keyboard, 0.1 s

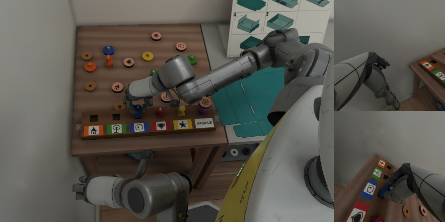R -32 871 524, -3 100 1, -100 -3 2, 7, tips 17 38 134, 26 61 135, 7 63 135, -11 47 61. L -105 791 243, -3 94 35, 100 2 4, 104, tips 9 10 133, 25 -112 135, 6 -113 135, -11 -113 131. Base. Camera 1718, 6 86 51, 100 -7 0

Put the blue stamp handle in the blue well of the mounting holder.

R> f3 s1 x7
